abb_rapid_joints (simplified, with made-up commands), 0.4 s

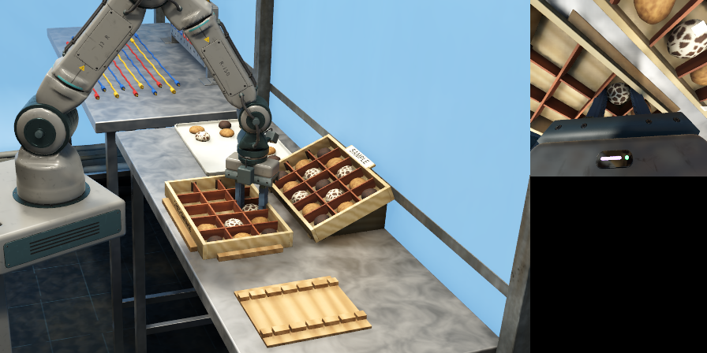R joints 41 30 4 119 -4 31 -60, 405 -270 880, 0 -1 -100, 43 -90 1, 42. Torso joints 523. Base. Camera -678 -1529 1706, 61 68 -41, 76 -65 4
MoveAbsJ [41.1,30.1,3.8,118.7,-4.0,30.8,-60.2], v10, fine, tool0;
g_MoveTo 41.8;
Set_torso [523.4];
Set_base [0.0,0.0,0.0];

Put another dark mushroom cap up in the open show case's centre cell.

MoveAbsJ [41.3,27.9,4.1,118.6,-3.8,33.2,-60.3], v30, fine, tool0;
